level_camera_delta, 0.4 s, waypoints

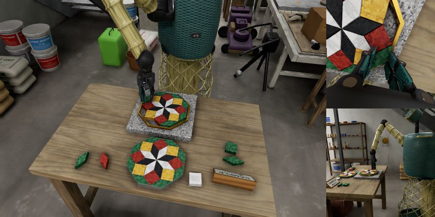R -82 780 908, 0 100 1, -98 -1 19, 34. Base. Camera 852, 0 69 72, 100 -1 0

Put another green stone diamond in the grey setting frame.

R500502500500500500515 B500500500
